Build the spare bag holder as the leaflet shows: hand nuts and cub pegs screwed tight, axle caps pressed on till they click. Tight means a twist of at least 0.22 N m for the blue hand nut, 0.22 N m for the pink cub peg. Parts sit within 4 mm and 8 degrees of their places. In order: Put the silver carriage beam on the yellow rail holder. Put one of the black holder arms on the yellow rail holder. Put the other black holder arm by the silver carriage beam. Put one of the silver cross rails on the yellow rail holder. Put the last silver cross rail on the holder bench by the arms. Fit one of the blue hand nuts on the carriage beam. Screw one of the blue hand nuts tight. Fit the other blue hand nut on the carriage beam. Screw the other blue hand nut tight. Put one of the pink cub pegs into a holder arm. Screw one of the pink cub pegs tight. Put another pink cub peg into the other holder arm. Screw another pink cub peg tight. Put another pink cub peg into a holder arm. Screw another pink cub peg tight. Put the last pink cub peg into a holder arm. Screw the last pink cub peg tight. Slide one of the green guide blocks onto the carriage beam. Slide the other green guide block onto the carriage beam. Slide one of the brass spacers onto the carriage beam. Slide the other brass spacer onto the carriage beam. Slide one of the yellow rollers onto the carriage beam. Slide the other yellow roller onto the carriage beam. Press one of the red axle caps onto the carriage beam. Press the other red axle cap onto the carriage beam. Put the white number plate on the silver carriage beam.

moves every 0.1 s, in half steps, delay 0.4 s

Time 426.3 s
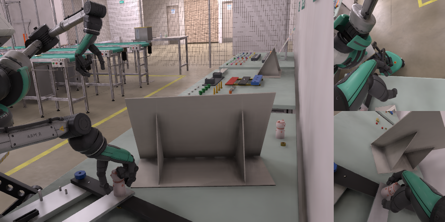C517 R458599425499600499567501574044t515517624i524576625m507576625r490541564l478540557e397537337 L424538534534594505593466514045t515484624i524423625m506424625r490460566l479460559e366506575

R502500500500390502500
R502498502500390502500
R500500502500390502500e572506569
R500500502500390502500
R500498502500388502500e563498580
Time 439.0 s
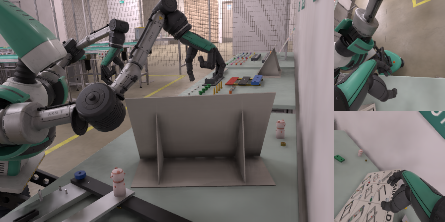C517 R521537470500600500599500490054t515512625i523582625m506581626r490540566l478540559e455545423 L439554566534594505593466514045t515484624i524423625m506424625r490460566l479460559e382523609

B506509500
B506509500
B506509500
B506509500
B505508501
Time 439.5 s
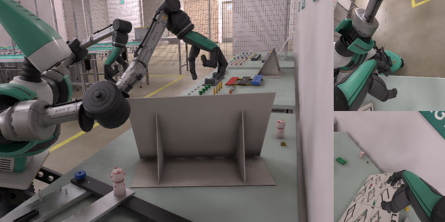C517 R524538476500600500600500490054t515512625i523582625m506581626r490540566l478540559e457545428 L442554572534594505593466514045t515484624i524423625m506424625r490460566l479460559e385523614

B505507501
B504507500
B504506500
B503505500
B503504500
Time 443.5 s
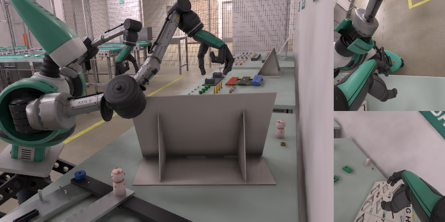C517 R533538494500600500600500490054t515512625i523582625m506581626r490540566l478540559e466545447 L451554590534594505593466515045t515484624i524423625m506424625r490460566l479460559e393523632

B503504500
B503504500
B503504500
B502504500
B502504500
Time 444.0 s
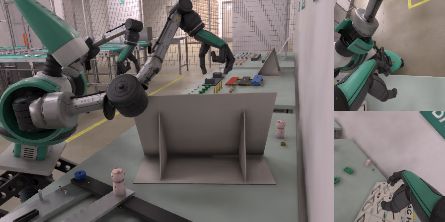C517 R534537497500600500600500490054t515512625i523582625m506581626r490540566l478540559e468545450 L452554593534594505593466515045t515484624i524423625m506424625r490460566l479460559e395523635

B502503500
B502503500
hold
B501502500
B501502500
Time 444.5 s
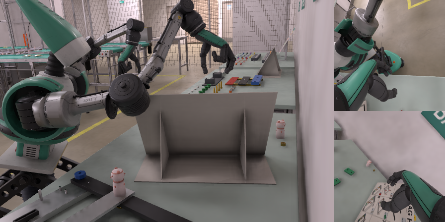C517 R535538499500600500600500490054t515512625i523582625m506581626r490540566l478540559e468545451 L453554595534594505593466515045t515484624i524423625m506424625r490460566l479460559e396523637

B502502500
hold
B501501500
hold
hold
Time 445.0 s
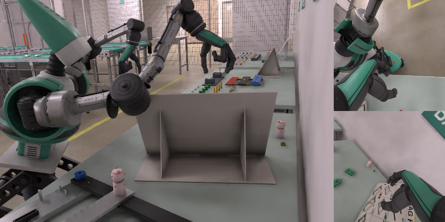C517 R535538500500600500600500490054t515512625i523582625m506581626r490540566l478540559e469545453 L453554596534594505593466515045t515484624i524423625m506424625r490460566l479460559e396523638

hold
B501502500
B502503500
B503505500
B503505501
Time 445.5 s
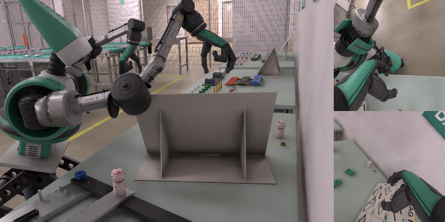C517 R536538500500600500600500490054t515512625i523582625m506581626r490540566l478540559e469545453 L454554596534594505593466515045t515484624i524423625m506424625r490460566l479460559e397523639

B504507500
B505507500
B506509500
B506509500
B506509500
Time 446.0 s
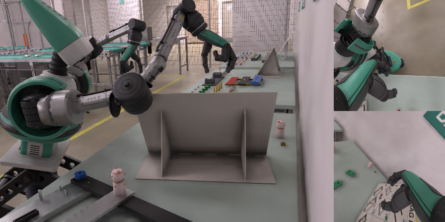C517 R537538503500600500600500490054t515512625i523582625m506581626r490540566l478540559e470545455 L455554599534594505593466515045t515484624i524423625m506424625r490460566l479460559e397523641

B506509500
B505509500
B505509500
B505508500
B505507500
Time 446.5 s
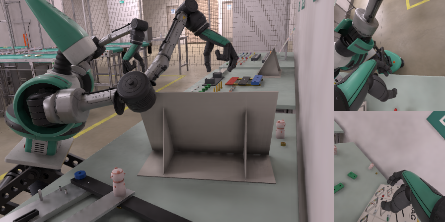C517 R539538508500600500600500490054t515512625i523582625m506581626r490540566l478540559e472545460 L457554603534594505593466515045t515484624i524423625m506424625r490460566l479460559e400523645

B504506500
B503504500
B502503500
hold
B501501500
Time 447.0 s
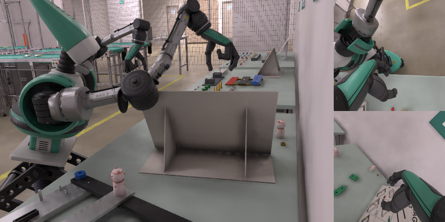C517 R541538512500600500600500490054t515512625i523582625m506581626r490540566l478540559e474545464 L459554608534594505593466515045t515484624i524423625m506424625r490460566l479460559e402523650

B501502500
B502504500
R500500502 B504506500
B505508500
B505509500
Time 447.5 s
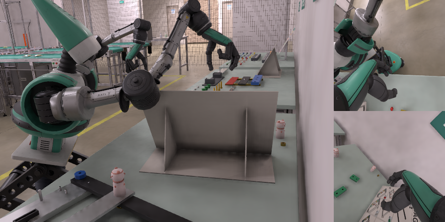C517 R542537513500600500600500490054t515512625i523582625m506581626r490540566l478540559e475545466 L460554609534594505593466515045t515484624i524423625m506424625r490460566l479460559e402523651

B505508500
B505507500
B504506500
B503505500
hold
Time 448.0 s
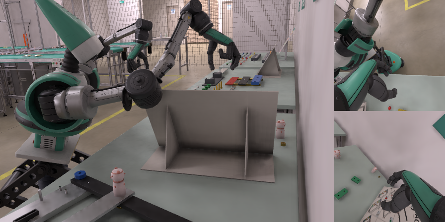C517 R544538517500600500600500490054t515512625i523582625m506581626r490540566l478540559e477545470 L461554613534594505593466515045t515484624i524423625m506424625r490460566l479460559e404523655

hold
B501501502
B503503503
B504504504
B504505505
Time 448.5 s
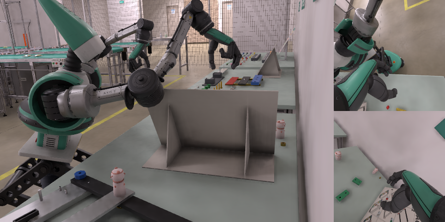C517 R545538520500600500600500490054t515512625i523582625m506581626r490540566l478540559e478545472 L463554616534594505593466515045t515484624i524423625m506424625r490460566l479460559e405523657

B505506507
B506507507
B506508508
B506508508
B507509509
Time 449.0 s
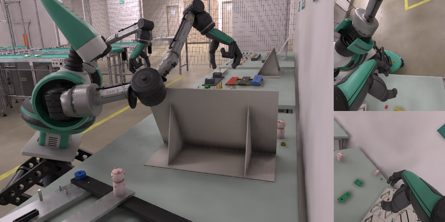C517 R546538524500600500600500492054t515512625i523582625m506581626r490540566l478540559e480545475 L463554618534594506593466516045t515484624i524423625m506424625r490460566l479460559e405523659

B507508509
B507508508
B506507508
B506508507
B505506506
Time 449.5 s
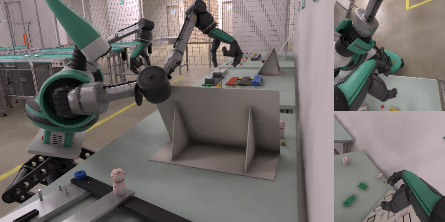C517 R549537533500600500600500495054t515512625i523582625m506581626r490540566l478540559e484545482 L463554625533594507592466519045t515484624i524423625m506424625r490460566l479460559e404523664

B504505505
B503504504
B502503503
hold
B501501501
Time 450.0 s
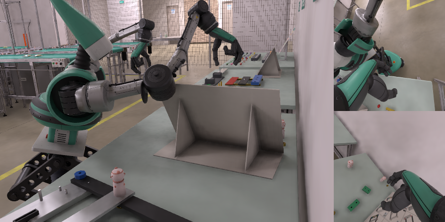C517 R552538542500600500600500497054t515512625i523582625m506581626r490540566l478540559e489545490 L463554632533594508592466521045t515484624i524423625m506424625r490460566l479460559e403523670

B502502501
B503503503
B503504504
B504505505
B505506506
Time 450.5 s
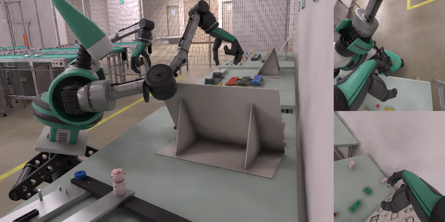C517 R552537544500600501600500498054t515512625i523582625m506581626r490540566l478540559e489545491 L463554633533594508591466522045t515484624i524423625m506424625r490460566l479460559e403523671

B506507508
B506508508
B507508508
B507508508
B507508509
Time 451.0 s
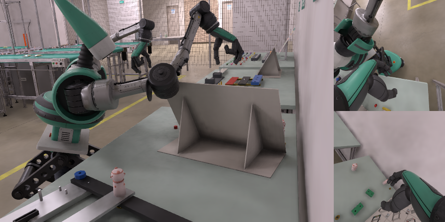C517 R554538550500600501600500500054t515512625i523582625m506581626r490540566l478540559e492545497 L463554638533594509591466523045t515484624i524423625m506424625r490460566l479460559e402523675

B506508509
B506508508
B506507507
B505506506
B504505505
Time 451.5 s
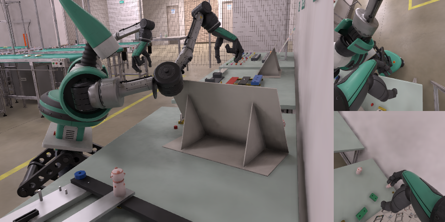C517 R556538560500600500600500503054t515512625i523582625m506581626r490540566l478540559e496545505 L463554645533594510590466526045t515484624i524423625m506424625r490460566l479460559e401523680

B503504504
hold
B501501501
B501501501
B502502502
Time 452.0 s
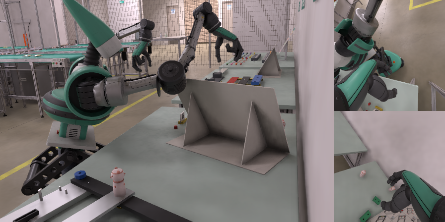C517 R558538567500600500600500505054t515512625i523582625m506581626r490540566l478540559e498545510 L463554650533594510590466528045t515484624i524423625m506424625r490460566l479460559e400523683

B502503503
B504504504
B505506505
B505507507
B505507508
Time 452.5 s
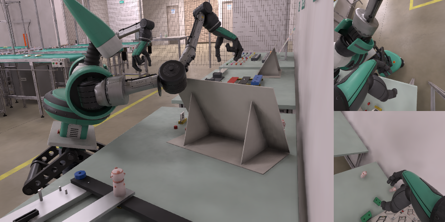C517 R558537569500600501600500505054t515512625i523582625m506581626r490540566l478540559e499545512 L462554651533594510590466528045t515484624i524423625m506424625r490460566l479460559e399523684

B506507508
B507508508
B507509508
B507509509
B507508508
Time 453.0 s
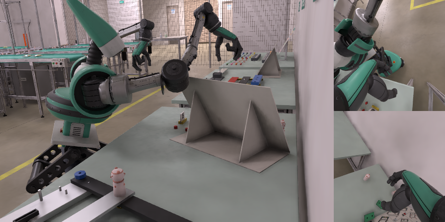C517 R559537577500600500600500508054t515512625i523582625m506581626r490540566l478540559e502545519 L462554657532594511589466531045t515484624i524423625m506424625r490460566l479460559e398523689

B506507508
B505506507
B505506506
B504505504
B503504503
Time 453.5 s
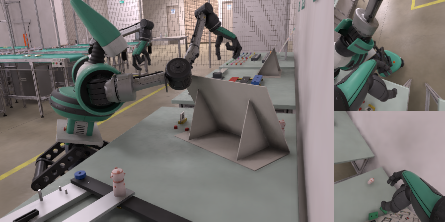C517 R561538587500600500599500510054t515512625i523582625m506581626r490540566l478540559e505545526 L461554664532594512588466533045t515484624i524423625m506424625r490460566l479460559e397523693

hold
B501501501
B501501502
B503503503
B504504505
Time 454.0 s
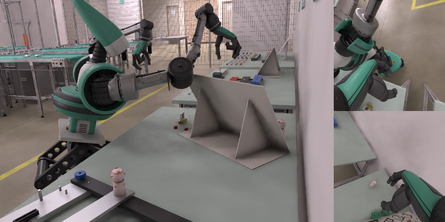C517 R562538592500600500599500512054t515512625i523582625m506581626r490540566l478540559e507545531 L461554668532594512587466535045t515484624i524423625m506424625r490460566l479460559e395523696

B505506506
B505507507
B506508507
B506508508
B507508508
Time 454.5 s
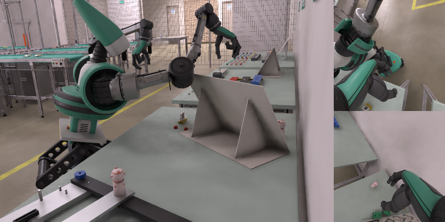C517 R562538597500600501599500514054t515512625i523582625m506581626r490540566l478540559e508545535 L460554671532594513587466536045t515484624i524423625m506424625r490460566l479460559e395523699

B506507507
B505505506
B503504504
hold
hold
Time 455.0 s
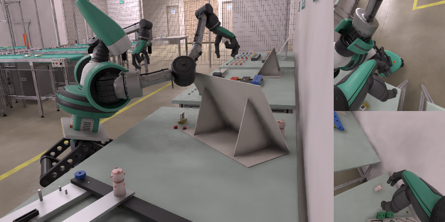C517 R563538605500600500599500516054t515512625i523582625m506581626r490540566l478540559e510545541 L459554677531594514586466538045t515484624i524423625m506424625r490460566l479460559e393523702

hold
hold
hold
hold
R510516496500494500500
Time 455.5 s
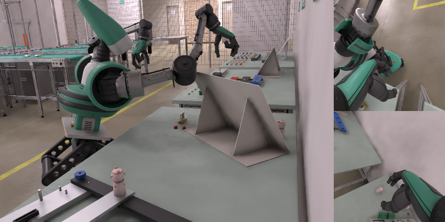C517 R563538608500600500599500517054t515512625i523582625m506581626r490540566l478540559e511545545 L459554679531594514586466539045t515484624i524423625m506424625r490460566l479460559e392523705

R524536490498488499500
R541562485498480499500
R551578482501474498500
R556586480500472500500
R553586481500472500500
R559604479499474502500
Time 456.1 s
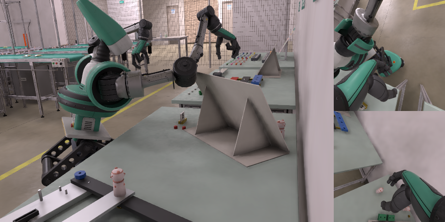C517 R565541607500600500598500521054t515512625i523582625m506581626r490540566l478540559e512547543 L459554679531594514586466539045t515484624i524423625m506424625r490460566l479460559e392523705

R512502498500498500500 L510500496
hold
R508502497
hold
hold
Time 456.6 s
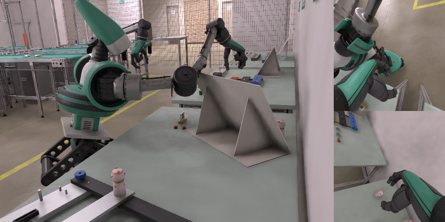C517 R573553605502600500593498536054t515512625i523582625m506581626r490540566l478540559e513555538 L457554679532594514586466539045t515484624i524423625m506424625r490460566l479460559e392523705

R504502500500500500500
Re499490491
Re500482485
hold
hold
hold
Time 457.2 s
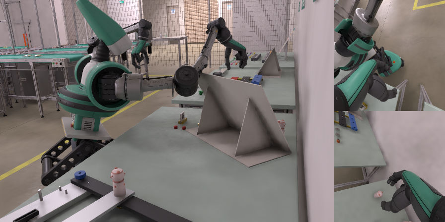C517 R574552605502600500593498537054t515512625i523582625m506581626r490540566l478540559e513554538 L458554679531594514586466539045t515484624i524423625m506424625r490460566l479460559e392523704

hold
hold
R508506482501502503500
R515514459500504504500
R524524432501506503500
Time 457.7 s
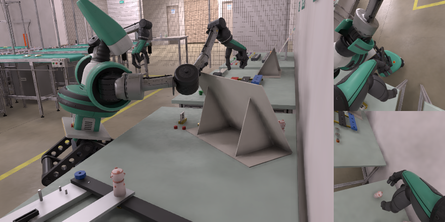C517 R575552605502600500593498537054t515512625i523582625m506581626r490540566l478540559e513552536 L458553679531594514586466539045t515484624i524423625m506424625r490460566l479460559e392523704

R529530415500508500500
R533534405500508500500
R535538406499508502500
R537542405499508502500
R541544402499510502500
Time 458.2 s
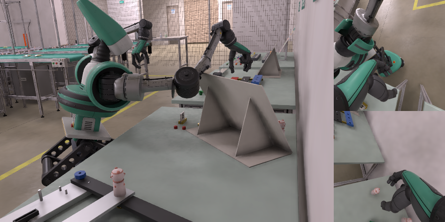C517 R578556595501600501594499534054t515512625i523582625m506581626r490540566l478540559e513554532 L459554679531594514586466539045t515484624i524423625m506424625r490460566l479460559e392523704

R536534402500510500500e484512446
R533534405500508500500e483508447
R530532406500508500500
R532532407500508500500
R534534408501508498500
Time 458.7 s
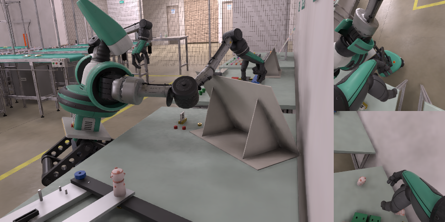C517 R587565571500600500596500526054t515512625i523582625m506581626r490540566l478540559e510560517 L459554679531594514586466539045t515484624i524423625m506424625r490460566l479460559e392524705

R532538407500508500500
R532548407500510500500
R536556409499510502500
R534570417499508502500
R534580429498506504500
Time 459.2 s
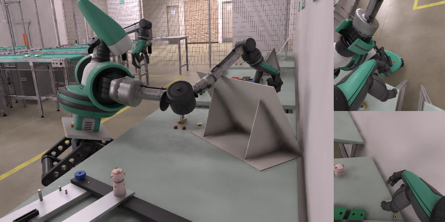C517 R595572548501600501598499520054t515512625i523582625m506581626r490540566l478540559e506563506 L458553679531594514586466539045t515484624i524423625m506424625r490460566l479460559e392524704

R515514495501500503500
R510502513
hold
hold
hold
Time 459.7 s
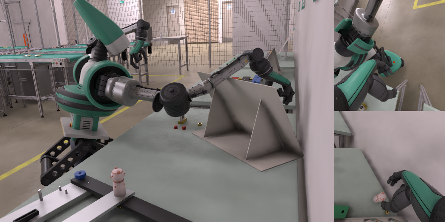C517 R600579532504600501599496514054t515512625i523582625m506581626r490540566l478540559e503565501 L455554681532594513585465539045t515484624i524423625m506424625r490460566l479460559e392523705

R503504497 L506500496
R502498496500500500500
R500494496
R494490493
hold
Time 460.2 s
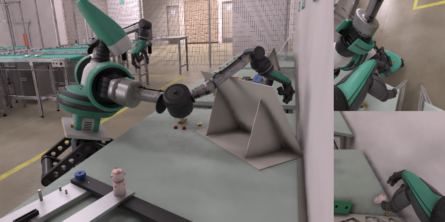C517 R600577534502600502599497515054t515512625i523582625m506581626r490540566l478540559e504565502 L458554679531594514586466539045t515484624i524423625m506424625r490460566l479460559e393524704

R496494498
hold
hold
R507516488499502502500
R514532476497504503500
